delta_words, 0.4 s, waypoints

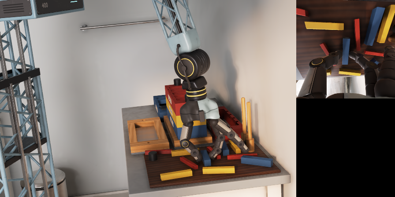R 126 502 1294, 7 100 0, 100 -7 3, 16, tips 0 -21 176, 30 116 164, 0 19 178, -30 116 164. Base. Camera 537, -2 24 97, 100 9 0

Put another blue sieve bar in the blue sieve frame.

R up 43 away 1 close 15t500502499i500502498m500497499r500499500 B500500500
